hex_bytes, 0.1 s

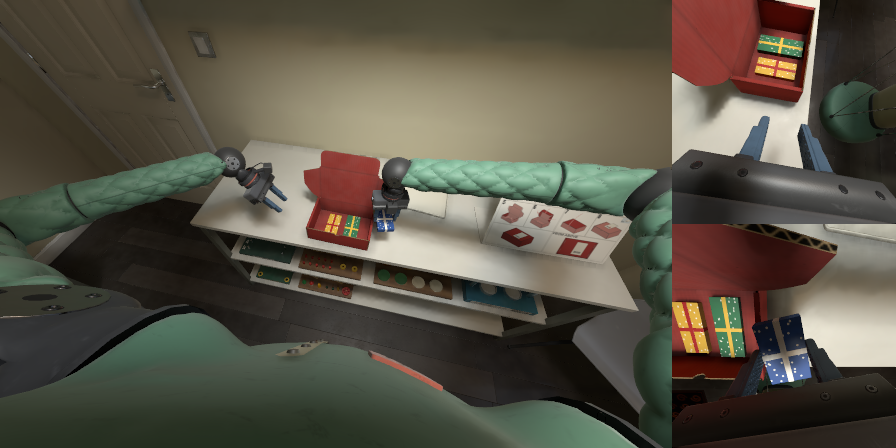R 174 639 482, 0 100 1, 100 0 1, 58. L -196 606 519, 58 81 -8, -25 9 -96, 40. Base. Head 12 54. Camera 760, 0 82 58, 100 0 0

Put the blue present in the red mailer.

8296AE8028087FD8C282C7F97FE800800800800A2E8007FE7FD800800
